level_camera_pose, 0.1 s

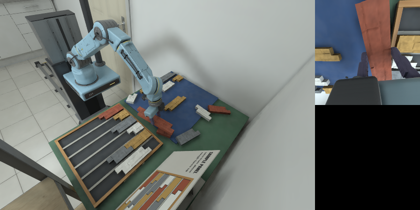R 46 611 475, 22 97 -14, -54 0 -84, 49. Camera 700, 5 74 67, 100 -7 0
R511653369522597486446500416049

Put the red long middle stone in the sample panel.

R502653361515597479420500441040
